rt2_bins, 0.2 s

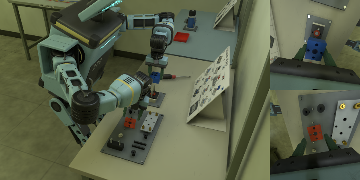R 364 -207 63, -21 -4 -98, 95 21 -22, 62. L 397 77 130, -1 1 -100, -100 0 1, 54. Base. Camera 694 -1068 856, -28 77 -57, 94 35 1

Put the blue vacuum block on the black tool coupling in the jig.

0 128 128 128 128 128 128 112 128 107 119 128 128 128 153 128 128 128
